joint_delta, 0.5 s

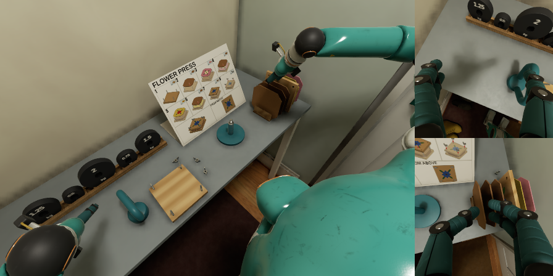R joints 69 86 -51 119 -117 82 -41, 509 -368 1034, 52 -22 -82, -1 -97 26, 13, tips 0 -15 145, 12 15 147, -12 15 147. L joints 7 86 9 136 -122 88 -17, 391 429 1001, 51 27 -82, 46 -89 -1, 126, tips 0 75 145, 12 -74 147, -12 -74 147. Torso joints 478. Base. Camera 99 184 1483, 55 -30 -78, -56 -83 -7

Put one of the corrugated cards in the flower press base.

R547513431489492492511500t500500500i500500500m500500500 B500500500
